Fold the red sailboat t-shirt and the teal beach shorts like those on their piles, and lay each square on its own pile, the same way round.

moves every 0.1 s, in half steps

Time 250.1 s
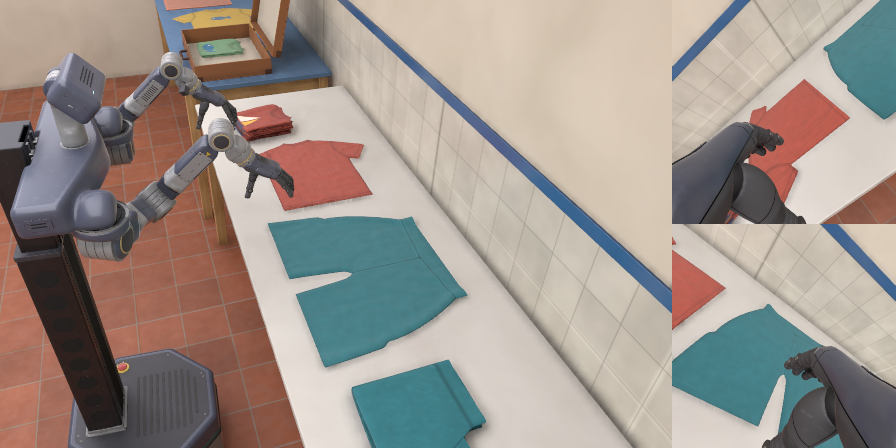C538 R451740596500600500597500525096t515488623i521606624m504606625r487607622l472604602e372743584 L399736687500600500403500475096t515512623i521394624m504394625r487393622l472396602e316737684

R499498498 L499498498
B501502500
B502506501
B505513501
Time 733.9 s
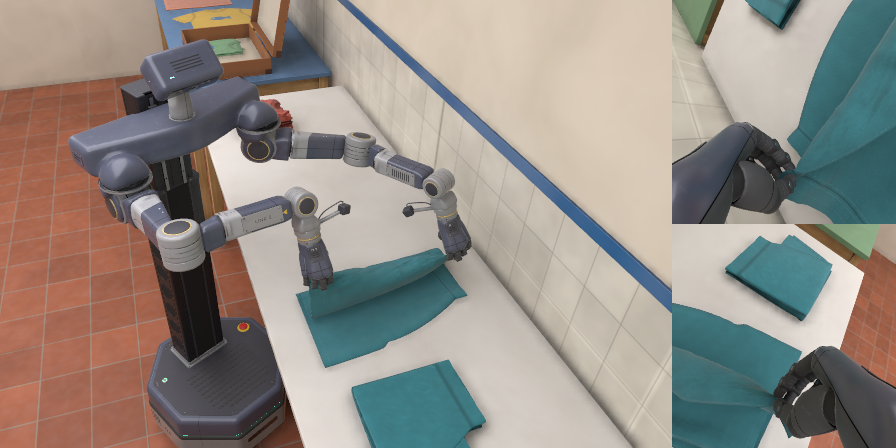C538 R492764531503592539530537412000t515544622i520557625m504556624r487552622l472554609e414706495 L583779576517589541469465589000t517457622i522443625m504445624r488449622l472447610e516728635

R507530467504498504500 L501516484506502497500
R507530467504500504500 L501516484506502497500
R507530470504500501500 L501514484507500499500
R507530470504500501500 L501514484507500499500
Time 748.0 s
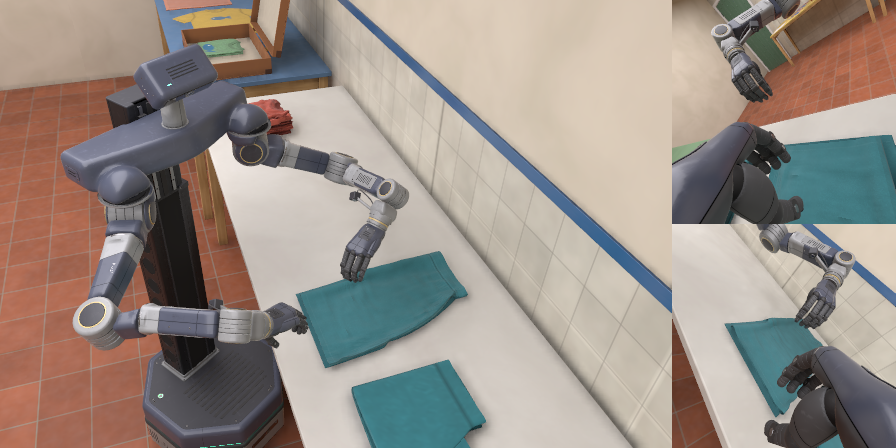C538 R469772490512598517557479579041t515518624i521575625m504575626r487575622l472577609e375738465 L512772549488598484557520580041t514481624i521425625m504425625r488425621l472422610e501748641

B520467562
B522464568
B523462572
B525460575
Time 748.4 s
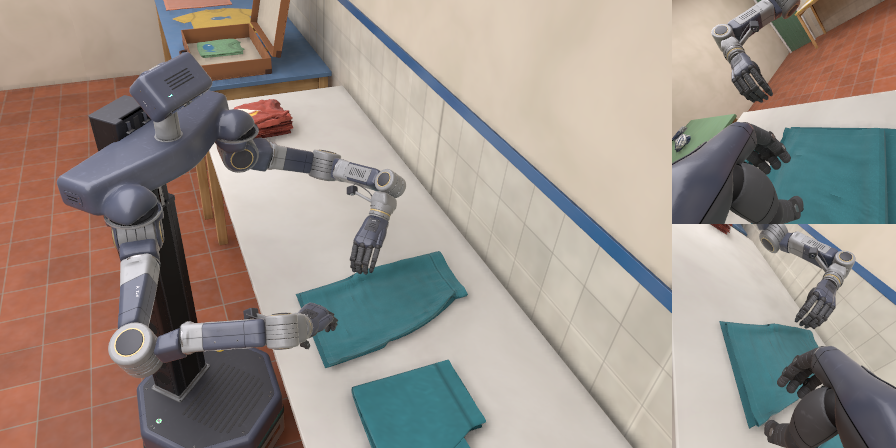C538 R488772490509598520540479589041t515518624i521575625m504575626r487575622l472577609e401738447 L517772557492598481540520590041t514481624i521425625m504425625r488425621l472422610e488748645

B526458578
B527457580
B527457581
B527458581
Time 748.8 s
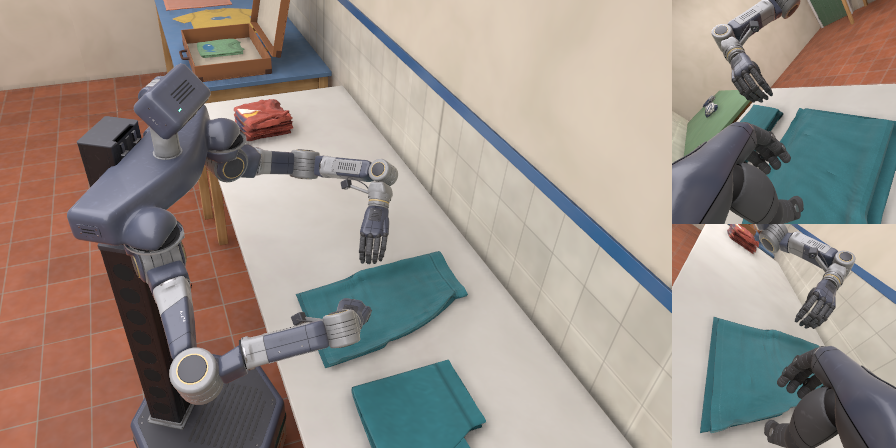C538 R509772495504598521517479596041t515518624i521575625m504575626r487575622l472577609e435738432 L522772567497598480517520597041t514481624i521425625m504425625r488425621l472422610e472748645

B526458580
B525459577
B524461574
B523463570
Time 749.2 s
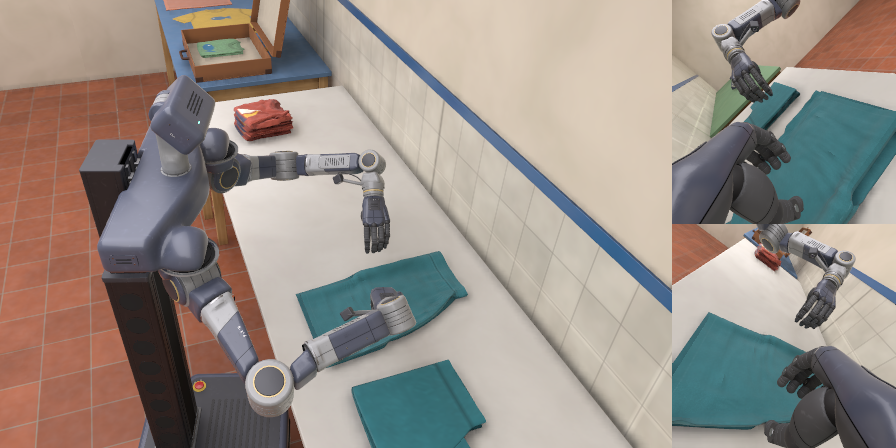C538 R528772506498598521494479597041t515518624i521575625m504575626r487575622l472577609e471738427 L523772578502598480493520598041t514481624i521425625m504425625r488425621l472422610e456748642

B521465566
B519468560
B517471553
B515475546
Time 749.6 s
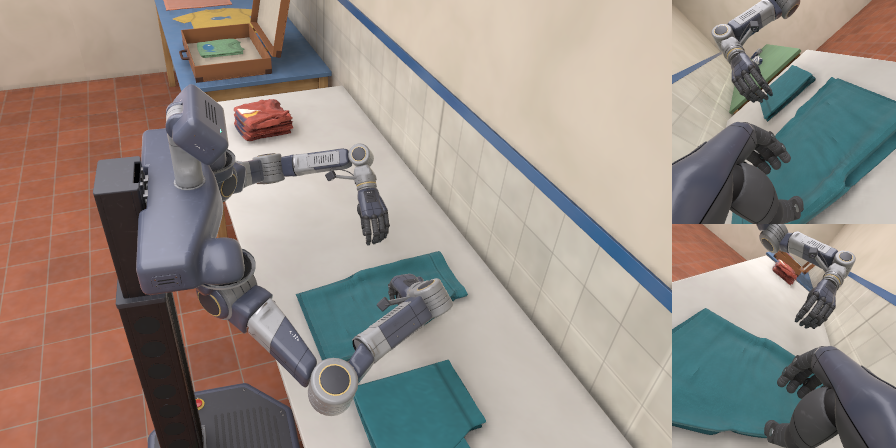C538 R541772517494598521476479595041t515518624i521575625m504575626r487575622l472577609e500738429 L523772587505598481475520595041t514481624i521425625m504425625r488425621l472422610e444748637

B513479539
B510483532
B507487523
B504492514
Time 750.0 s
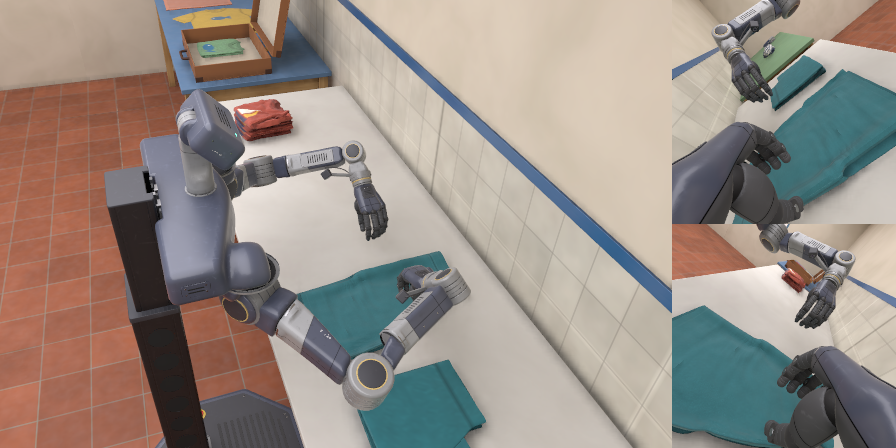C538 R547772523492598520466479592041t515518624i521575625m504575626r487575622l472577609e515738432 L522772592507598481466520592041t514481624i521425625m504425625r488425621l472422610e439748634

hold
hold
hold
hold
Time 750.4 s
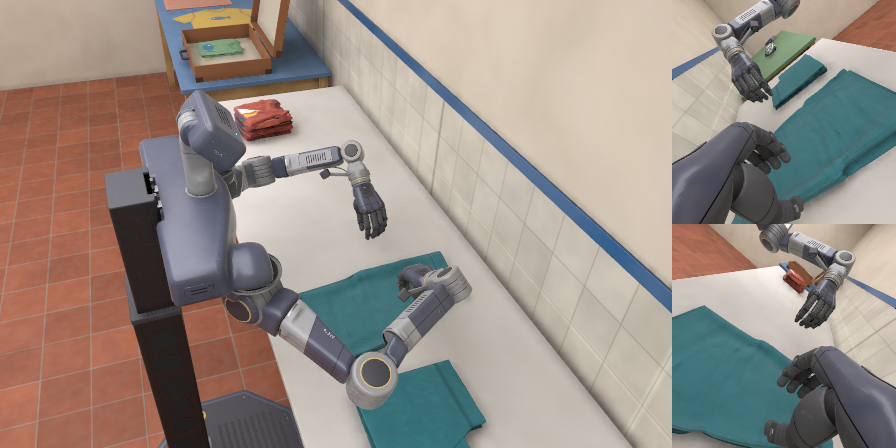C538 R547772524492598520465479591041t515518624i521575625m504575626r487575622l472577609e516738432 L521772592507598481465520591041t514481624i521425625m504425625r488425621l472422610e438748634

hold
hold
hold
hold
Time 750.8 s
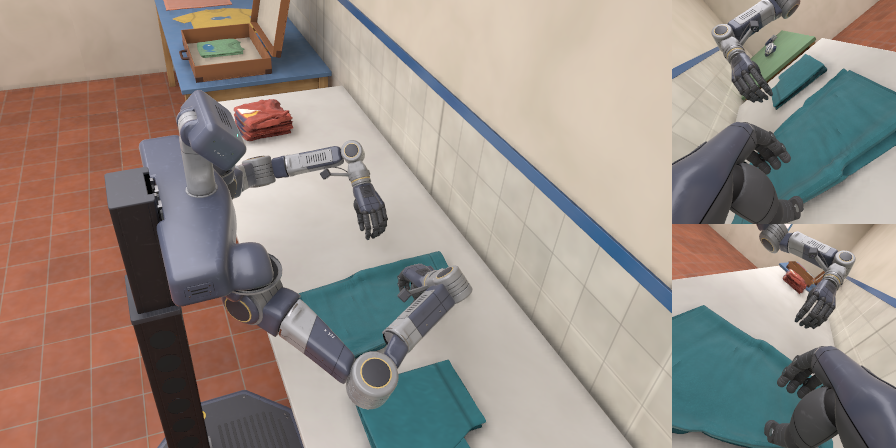C538 R547772524492598520465479591041t515518624i521575625m504575626r487575622l472577609e516738432 L522772592507598481465520591041t514481624i521425625m504425625r488425621l472422610e439748634

R496506499i500501500r500501500l500501500 L500504494
R496512499t500499500m500501500 L503510486r500499500
R496516499498502499500 L505514481500502500500
R494520498i500501500r500501500l500501500 L506516479502502501500
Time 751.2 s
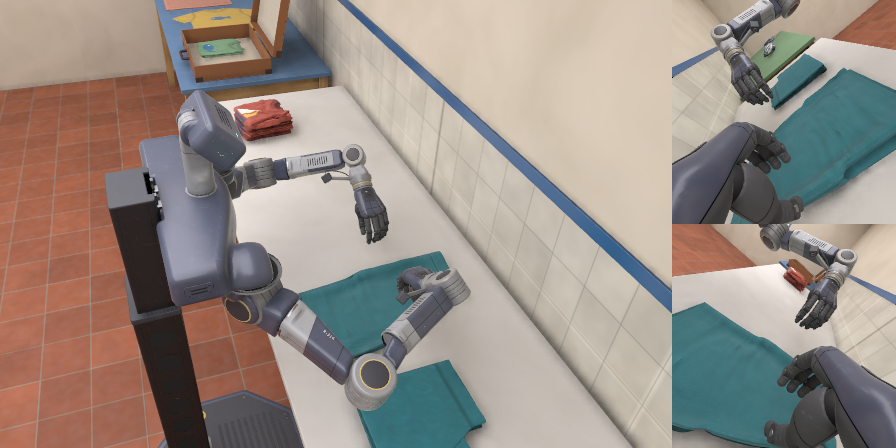C538 R547774524493598519466479592043t515518624i521575625m504576626r487576622l472578609e516739432 L522774590507598481466520592041t514481624i521425625m504425625r488424621l472422610e440749633

R494522500498502499500 L507518481
R494522500t500499500i500501500m500501500r500501500l500501500 L507518479500502500500i500499500m500499500
R494522498498502499500i500501500r500501500 L506520479500502500500
R494526498t500498500i500502500m500501500r500502500l500502500 L505524481502502501500t501501500l500499500
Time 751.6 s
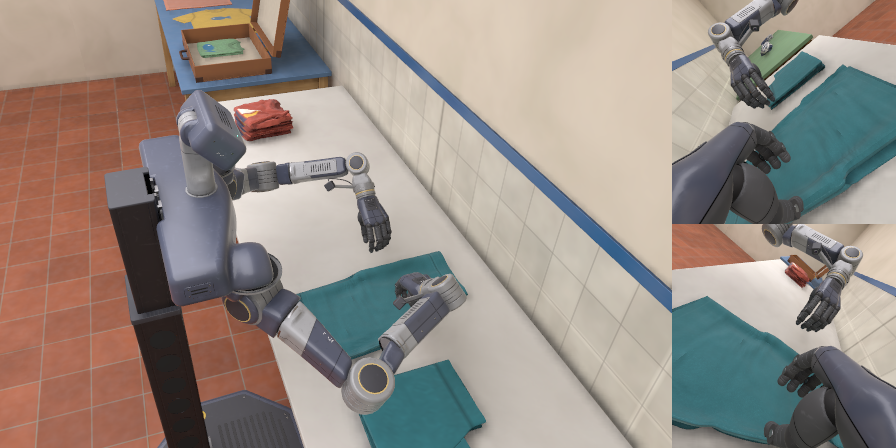C538 R546780524493598518467480592044t515517624i521577625m504577626r487577622l472579609e515742432 L524778585506598482467519592042t514481624i521424625m504424625r488424621l472422610e442751631

R494528498496502499500i500501500e496506499 L504524482
R496526499i500501500m500501500e498504499 L506524483501502498500t500501500r500499500
R498526499499502497500e497508501 L505526487501502498500
R496528499499502497500 L502528490502502501500
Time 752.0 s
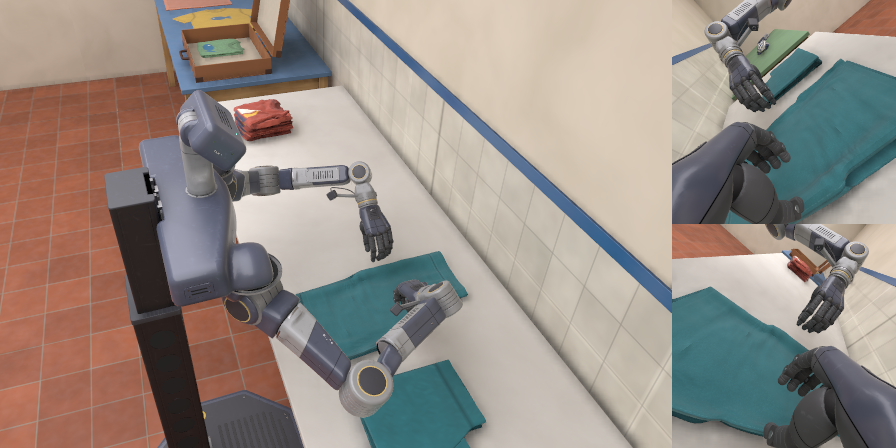C538 R546786524494598517468482593047t515516624i521578625m504578626r487579622l472581609e514744431 L526784582506598482468519593043t515482624i521424625m503424625r488423621l472422610e443753629

R496528501498502499500 L501528492502502501500
R497528501 L499528496e504506495
R498528499 L498530499e501506496
R498528499 L498530499500500500500
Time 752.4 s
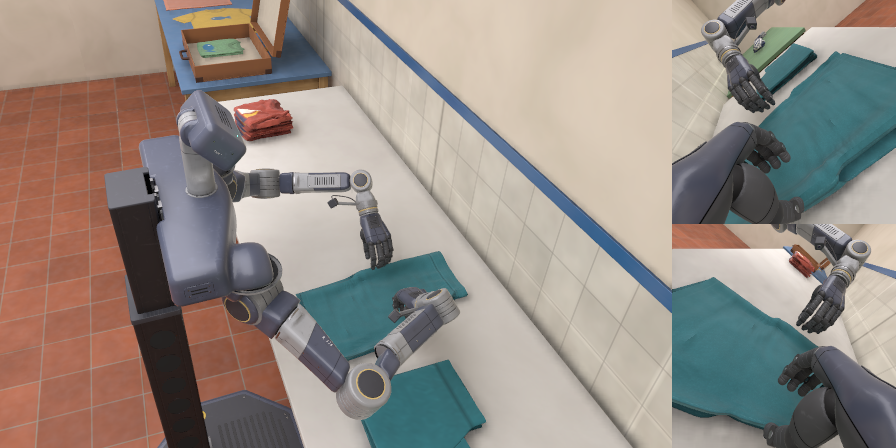C538 R545793524494599516469483594047t515516624i521578625m504578626r487579622l472581609e513747432 L526792581506598483469518593043t515482624i521424625m503424625r488423621l472422610e444755628

R498526499 L498528499
R497526501 L498528499
R498524499 L498528499
R498522499 L498528499
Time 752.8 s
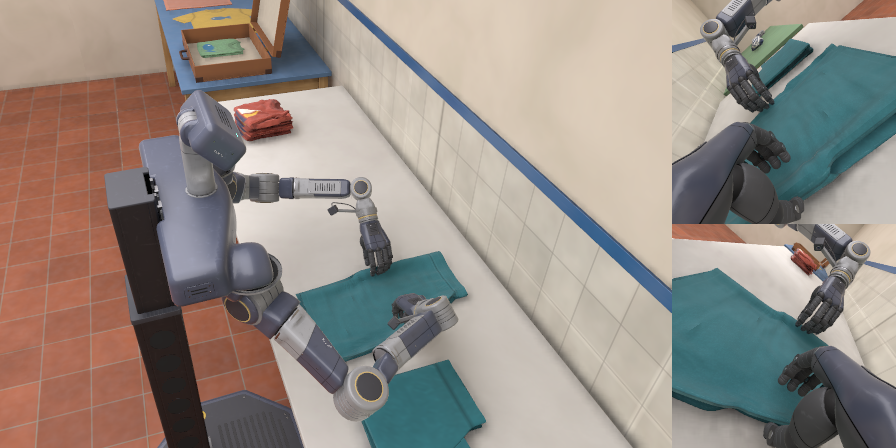C538 R546799524495599516469483594047t515516624i521578625m504578626r487579622l472581609e511750433 L526798581505598483469518593043t515482624i521424625m503424625r488423621l472422610e443758626

R498522499e501504504 L498524499
R498520499 L498522499
R498516499 L497520501
R498514499 L497516501
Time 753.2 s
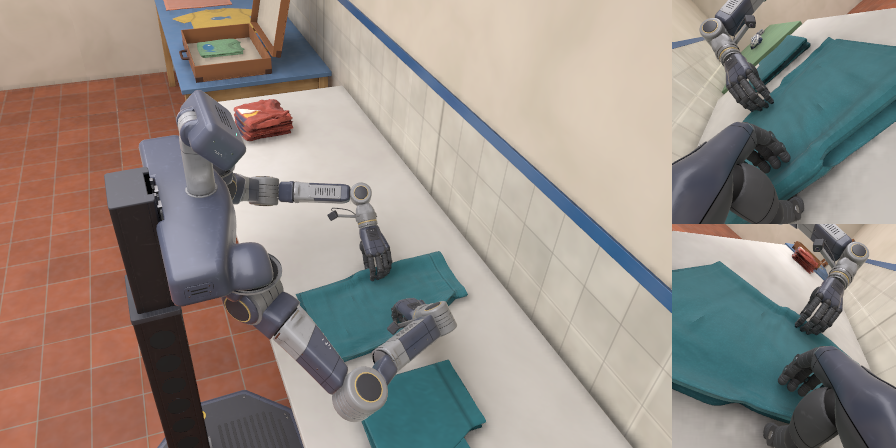C538 R545803524495599516469483594047t514516624i521578625m504578626r487579622l472581609e511751433 L526803581506598483469518593043t515482624i521424625m503424625r488423621l472422610e443760625

R498510499 L498512499
Rt501499500
Rt501498500 Lt501502501
hold
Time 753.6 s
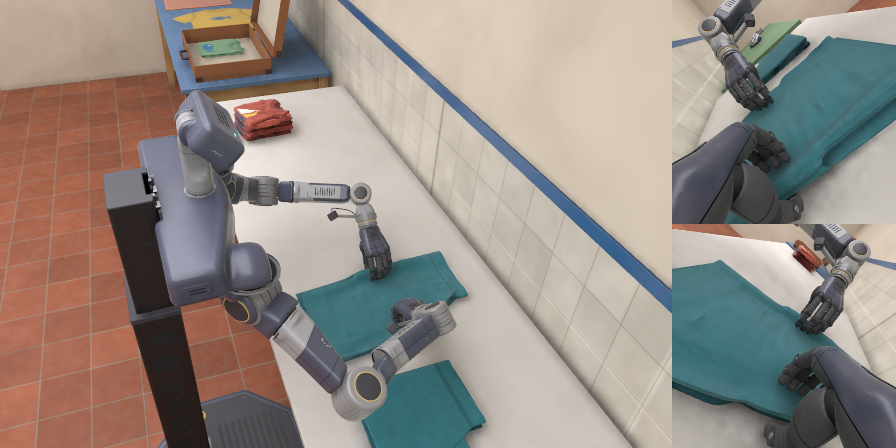C538 R545803524495599515469484594047t515516624i521578625m504578626r487579622l472581609e511751434 L526803581506599484469517593042t515482624i521424625m503424625r488423621l472422610e443760625

R498510499t501499501 Lt500501501r500501500
R497510501502500501500 L497510497496500499500
R497510501504500501500t501500501m500499500r500499500l501499500 L499512497494500498500t500501500i500501500r500503500l500502500
R497512501506500502500t501505500i500497500m500498500 L499512497494502498500t500495500i500503500m501502500r500503500
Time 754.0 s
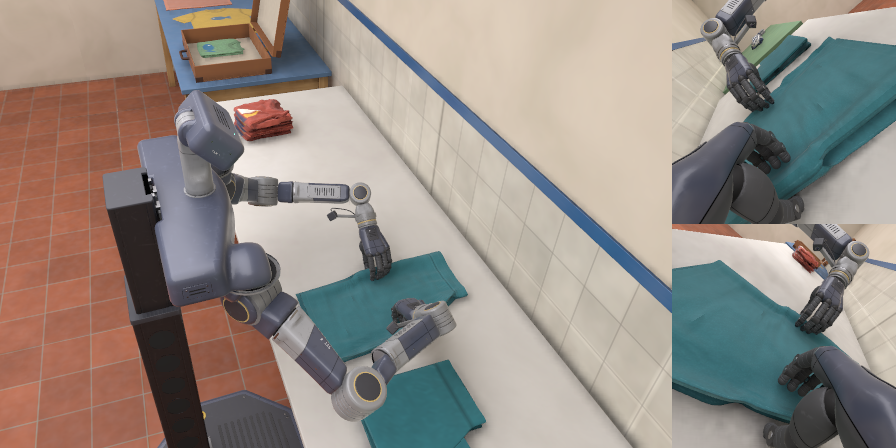C538 R546803524495599516469483594047t515516624i521578625m504578626r487578622l472580609e511751434 L526803581507598483469519593042t515482624i521425625m504424625r488425621l472423610e443760624

R497512501508500503500t501510499i500495500m500497499r500498500l500498500 L499512496494502500500t500490498i500505499m501503499r500502500
R497512503508500503500t501517497i499492499m500495499 L500514494492500499500t501484497i500508499m500505499
R496514505507500505500t501517497i499493499m500495499r500498500l500498500 L500512494492500497500t501485497i500507499m500504499r500501500l500502500
R496510505507500505500t500496501i500502500m500500501r500498500 L498508495492500497500t501493499m500503500r500506500l500507500
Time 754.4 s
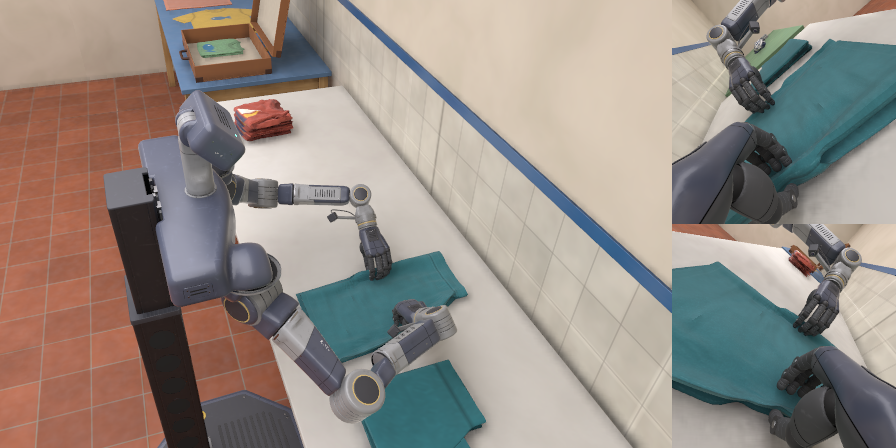C538 R546804524494598519470480593026t516530622i521570625m504573625r487576622l472578609e510753434 L527804581507598480469522593022t516468621i521432625m504429624r488426621l472424610e442762624

R495506502508500503500t499487503m500502501 L498504495492500497500t500500501m500502500r500507500l500508500
Rt499484503 L497504497t500504502r500507500l501507499
Rt499484503 Lt500505502i500499500
Rt500483502 Lt500506502m500501501l500502500
Rt500482502 Lt500507502i500499501r500501500
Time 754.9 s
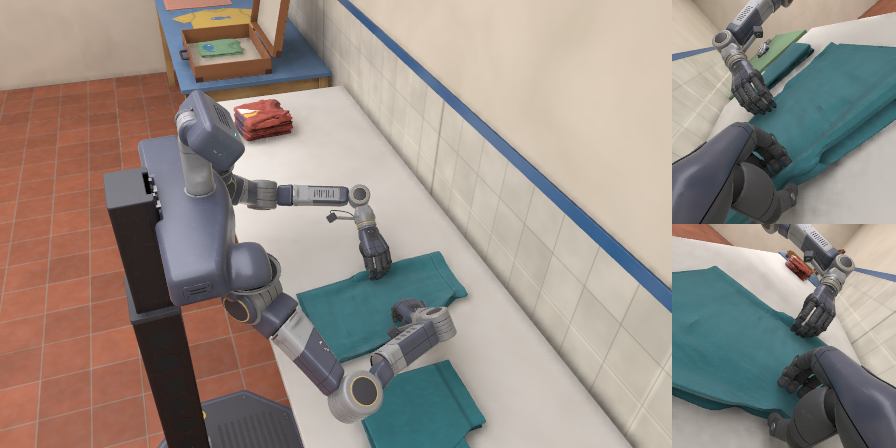C538 R545803525493597522470476592033t515526623i521574625m504575626r487575622l472578609e509754434 L526804580509597477470525592020t515467622i521432625m504431625r488435621l472433609e442763623

Rt500481502 Lr500501500l500501500
R499510497498500499500t500476502i500503501m500503500r500503500l500502500 Ll500501500
R499506497494500498500t500475501i500503500 L499504497506500502500m500501500r500502500l500502500e504490506
R498506499491500497500t500472500i500504500m500505500r500505500l500504500 L499504497509500503500t500507502
R497508501491500497500t500475499i500503500 L498502499509500503500
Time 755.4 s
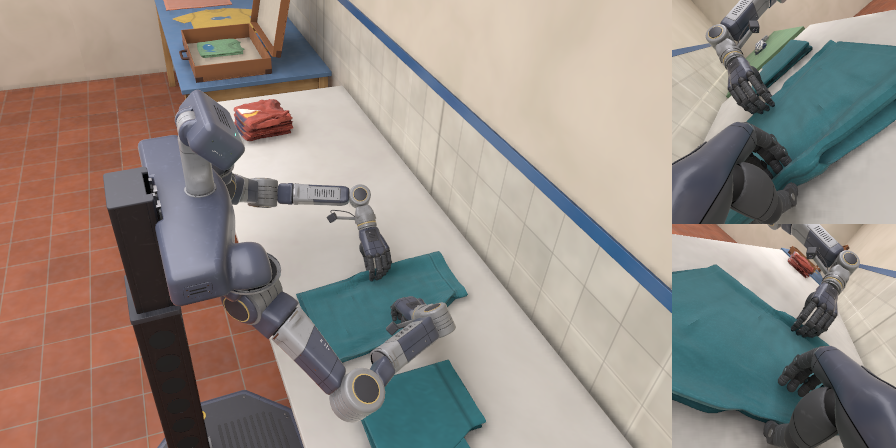C538 R545802525494598520469479593045t515517625i521577625m504577626r487578622l472579609e510753434 L526804580508597479469522593020t515467622i521432625m504432625r488436621l472435609e442761624

R497508501492500497500t500479498 L498502499509500503500
R498510499492500497500t500484498 L498502499508500503500
R498510499492500497500t500490499
R499510497492500497500t500496500 L498502499502500501500
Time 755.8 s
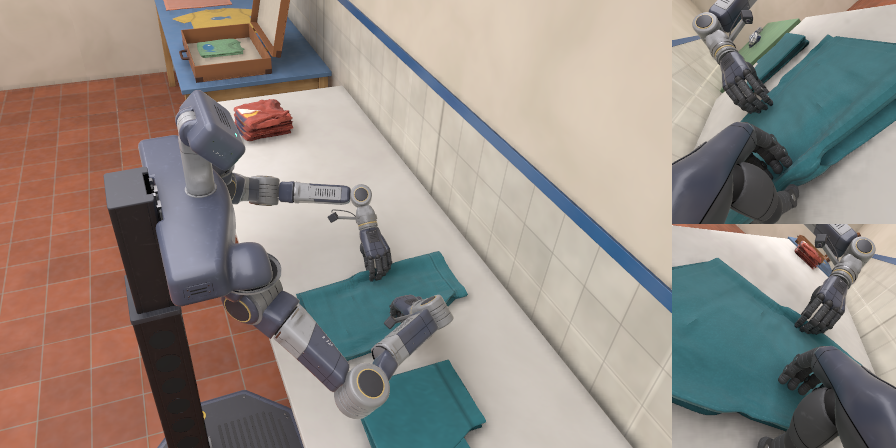C538 R545803526497599512469487594064t515501624i521580626m504580626r487580622l472582609e513750435 L526804580506599484469517594022t515469623i521432625m504432625r488437621l472436609e443760625

R499508497t500502500i500498500m500498500r500498500l500499500
R498508499t500511501 Lt500506502i500499500m500499500r500497500l500497500
R497506501t500513501i500497500m500496500r500496500l500497500 L499502497498500499500t500507502r500494500l500494500
R497506503t500514501 Li500498500r500493500l500493500
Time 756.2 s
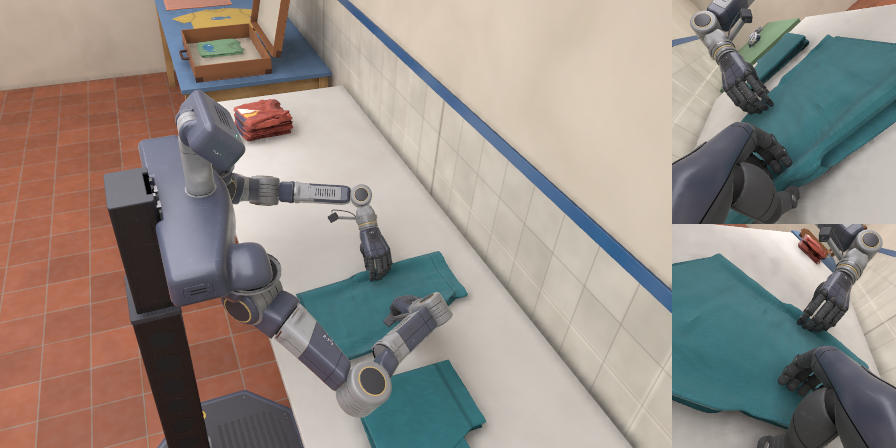C538 R545803526498600509469490595060t515503624i521578626m504578626r487578622l472580609e513749435 L527803580506599484469517594024t515471624i521432625m504431625r488434621l472433609e443760625

R495506507503498503500i500496500m500496500r500496500l500496500 L501504498496500499500t500505501i499500500m500501500r500497500l500497500
R495506509505498504500t500511500 Lt500505501i500501500m500501500l500499500
R495506507506500502500t500511500i500496500m500496500r500497500l500496500 L499506497496500501500t499500500i500501500r500505500l500505500
R496508505506500502500t500511500 L499506497496500501500t500495499i500502499m500501499r500505500
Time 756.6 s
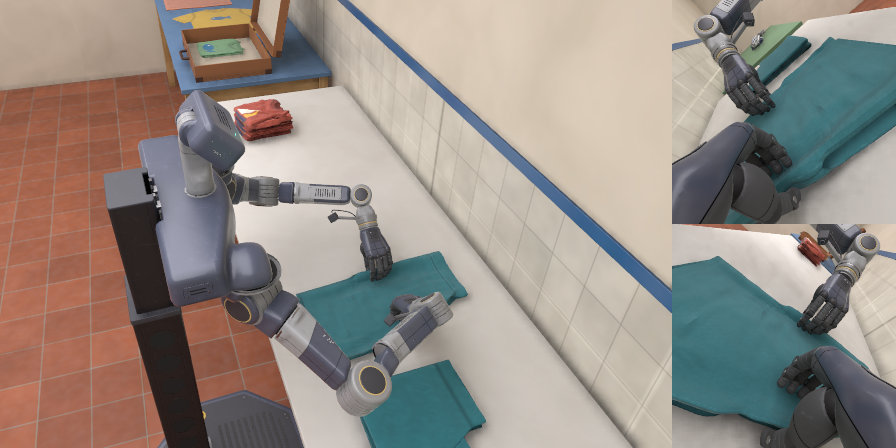C538 R545803527496599510469489594050t515509625i521574626m504574626r487575622l472577609e513750436 L527803579506598483469519593025t516472624i521432625m504432625r488431621l472429609e443760624

R495508507506500502500t500513500i500497500m500497500r500496500l500497500 L499506496494502498500t500489498i500505499m500503499r500504500
R495508507506500502500t500503500r500495500l500495500 Lt502481495i500509498m500505499
R495508507506500502500t500509499i500494499m500496499r500492500l500493500 L499504496494500498500t502480492i500511497m500506498r500501500l500501500
R494508504508500503500t501520496i500489497m500493498r500493500l500493500 L499500496494500498500t502484494i500510498m500505499r500502500l500503500
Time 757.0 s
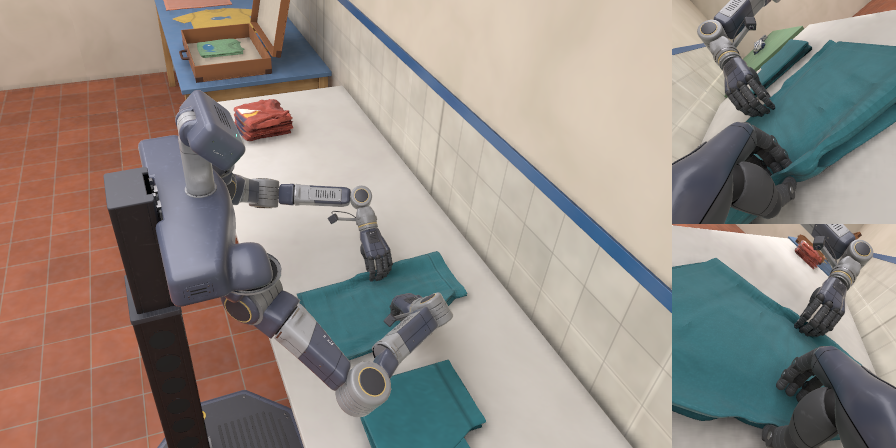C538 R544803528496599513469487594041t515513625i521569625m504570625r487568622l472570609e513751436 L527804579507597479470522593004t517457620i521439624m504437624r488436621l472434609e443762623

R494508504t502529493i500486496m500492497e496508501 L499498497494500498500i500508498m500504499r500503500
R495506507508500503500t502525494i499488497m500492498r500496500l500496500 L499500497494500498500m500504499l500503500
R496502505508500503500t501515496i499491498m500493499r500495500l500495500 L499500497492500497500t500489496i499509497m500505499r500503500l500503500
R495500502506500502500i500492499m500494500r500495500l500494500 L499500497492500497500t500490496m500504499
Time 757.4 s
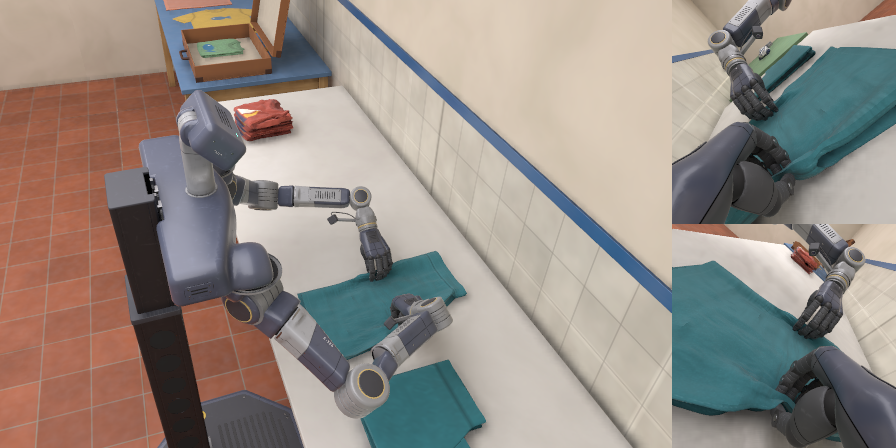C538 R544804529494598517469483594008t517537620i520558623m504561623r487562622l472565610e512752436 L527804578508596475470526592002t517456620i521439624m504438624r488439622l472437609e442763623

R497500503506500500500t500510497i500491499m500494500r500495500l500495500 L499500497492500497500t500489495i499510497m500504499r500502500
R497502503508500501500t500512496i500490498m500494499r500495500l501495500 L501500498492500497500t501488495m500505499r500502500l501501500
R497502501508500503500t500514495i499489496m500493498r500494500l501495500 L499502497491500497500i500511497
R499502502508500503500t500515495i499489496m500493498r500495500l500495500 L499502497492500497500t501487495r500502500l500501500
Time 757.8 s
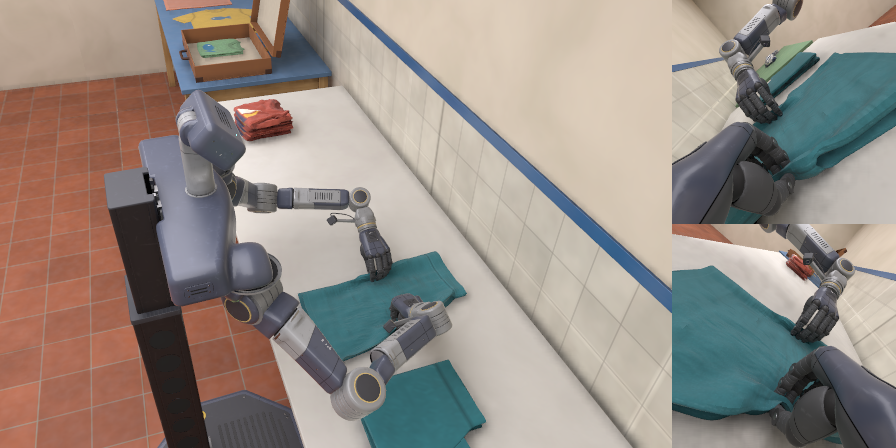C538 R543804530493597522469477592005t517536622i521555624m504557624r487555622l473557610e510755436 L527804577511594468471534590001t517455620i520439625m504440624r488441622l473440609e441765621

R499502502508500503500t500516494i499489496 L500500500494498498500i500512496m501505498r500502500l500502500
R497502501506500502500i500488496m501493498r500497499 L500500500496500499500t501486494r500502500
R498502499504500501500t500517494i500487496m501493498l500498500 L498500499498500499500i499513496m500506498
Rt500518494m501492498r500497500 L498500499m500506498l500501500
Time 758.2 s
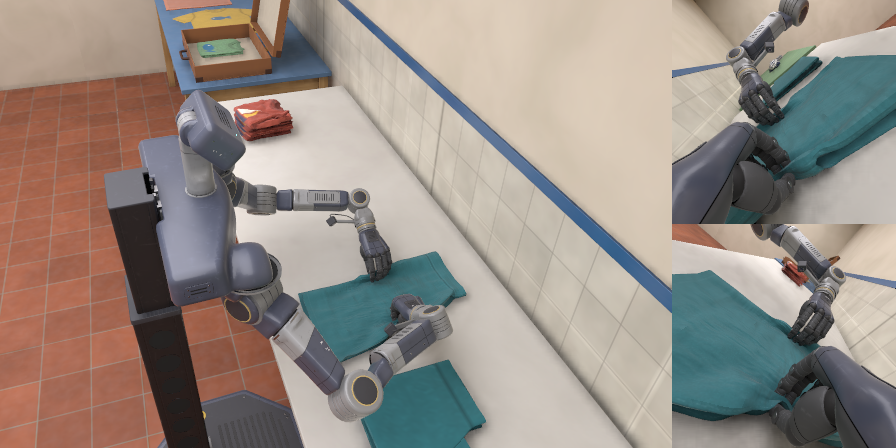C538 R543804530491596527470472591004t518536622i521555625m504556625r487552622l472553610e509757436 L527804577512593465471537588000t517455621i521439625m504440625r488443622l473441609e441766621

Ri499486495l500498500 Lr500501500
Rt500519493i499485495m500491497r501497500l500498500 L498500499498500499500t501485493r500502500l500501500
R498504499500500500500t500520492i500484494r501496499l501497500 Li500513495
Ri500484494m501491496
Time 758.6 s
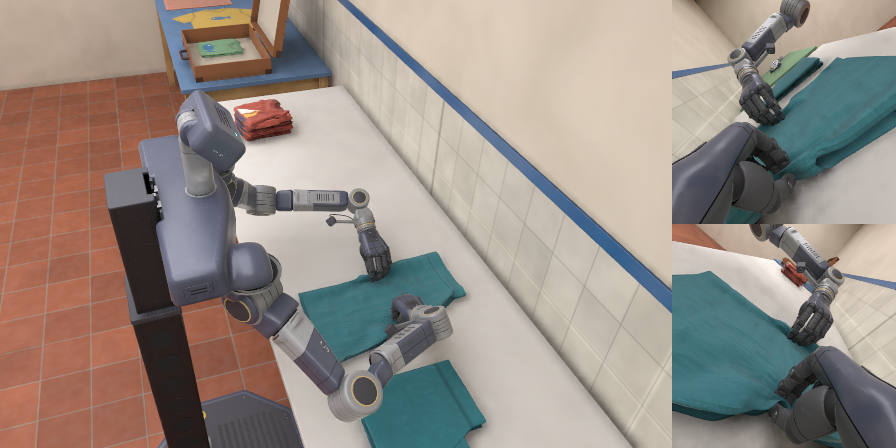C538 R543803530491596527470471591003t519536623i521554626m503554625r488549622l472550610e509757436 L527804577512593464471538588000t517456621i520440625m504441625r487444622l472443609e441766620

Rt499521492m501491496
hold
R498504499
Ri499484493m501491496
hold
Rt499522491
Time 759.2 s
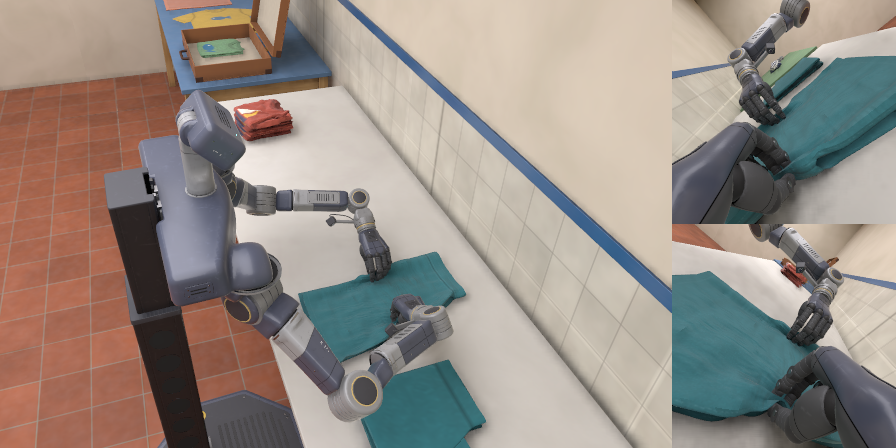C538 R543803530491596527470471591003t519536623i523554626m504554626r488548622l473549610e509757436 L527804577512593464471538588000t517456621i521440625m504441625r487444622l472443609e441766620

hold
Ri496484494
hold
Rm501490496
hold
Rt499523491i496484493
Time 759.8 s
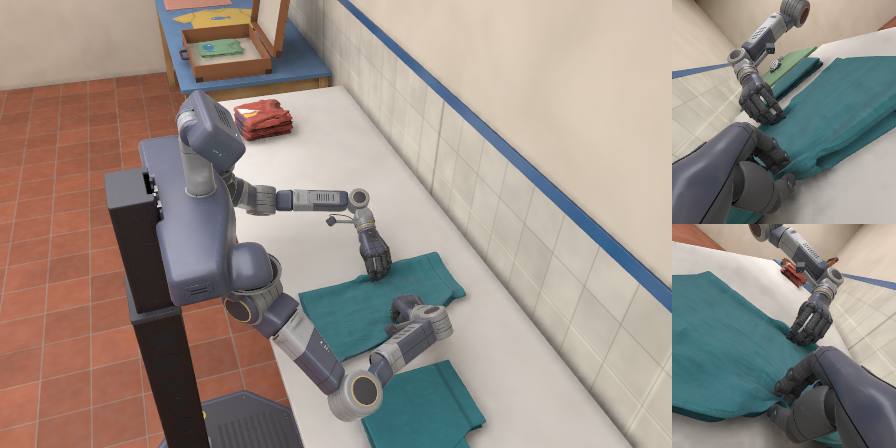C538 R543803530491596527470471591003t520535623i524553626m504553626r488548622l473549610e509757436 L527804577512593464471538588000t517456621i521440625m504441625r487444622l472443609e441766620

R498502499 L498498499
R496496499500500500500 L498492499502500501500
R497490497 L500486500
R499484497i496484493 L500482500504500501500
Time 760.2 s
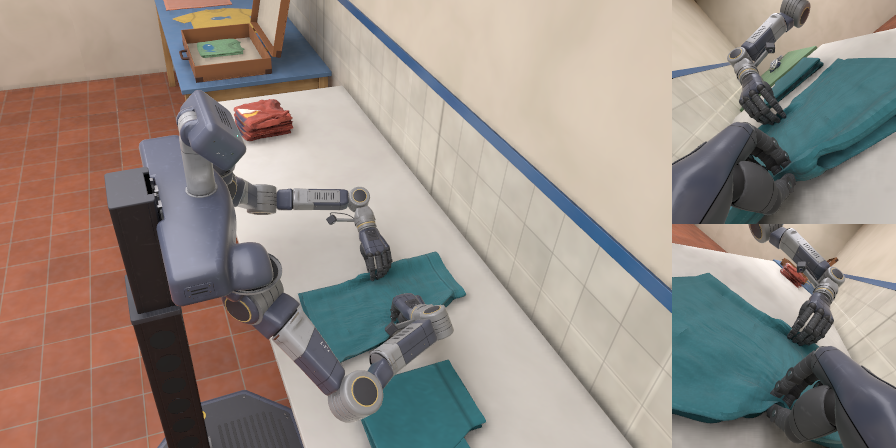C538 R543802530491596527470471591002t520535624i524553626m505553626r488548622l473549610e509757436 L528802577511593465471537588000t517456621i521440625m504441625r487444622l472443609e441765621

R498478499502500501500t499524490 L498478499
R496476499e506488496 L498476499504500501500e504484512
R497476497m500491496 L498476499e504484512
R499478497 L498478499504500499500
